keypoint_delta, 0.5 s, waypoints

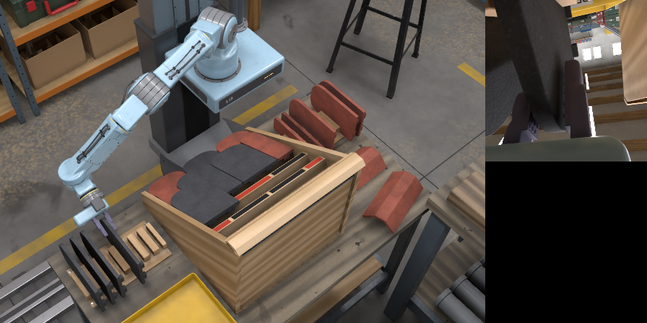R -356 1634 948, 58 42 -70, 77 0 64, 20. Base. Camera 1723, 1 81 59, 100 -2 0

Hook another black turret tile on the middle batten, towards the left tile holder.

R503501492497502500497502499 B500500500
